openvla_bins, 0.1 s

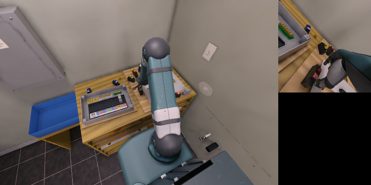R 9 -54 998, 12 55 83, -33 -76 55, 37, tips 15 11 124, 15 82 125, 7 44 75. Base. Head -24 54. Camera 870, 0 -59 -81

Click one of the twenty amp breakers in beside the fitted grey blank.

128 131 132 128 127 127 98 128 128 128 128 128 128 128 128 128 128 128 128 128 128
